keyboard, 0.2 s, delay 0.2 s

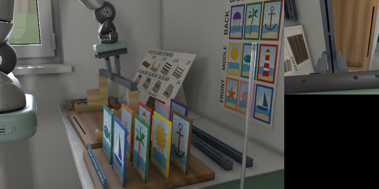R -102 153 1009, 13 99 6, -91 14 -40, 19. Base. Camera 348, 0 22 98, 100 0 0

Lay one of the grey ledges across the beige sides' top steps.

> d2 f2 k2 j3 x19
